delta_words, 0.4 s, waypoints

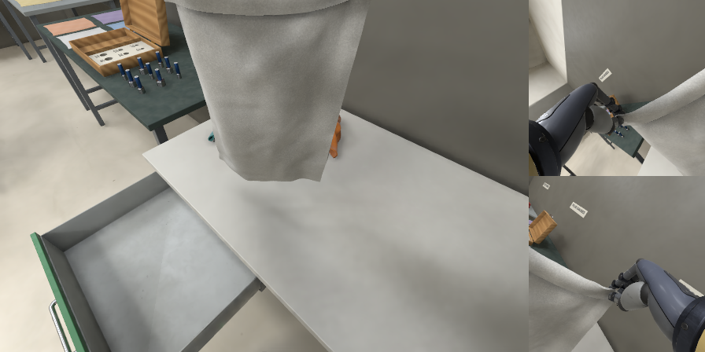R 125 60 397, 1 77 63, 1 -63 77, 0, tips 16 37 124, 23 53 127, 1 51 126, -12 47 122, -27 49 109. L -125 60 401, 1 77 64, -1 64 -77, 0, tips 13 -39 124, 22 -50 126, 8 -52 126, -13 -47 121, -27 -49 110. Base. Head 0 48. Camera 1417, 0 74 67, 100 0 0

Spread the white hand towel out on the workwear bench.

R right 1 up 5 away 1 tipaway 1 close 1t504539478i496474487m504488493r500500500l500500500 L right 1 up 4 near 2 ccw 1t507462479i496523489m497513493r500500500l500500500 B500500500
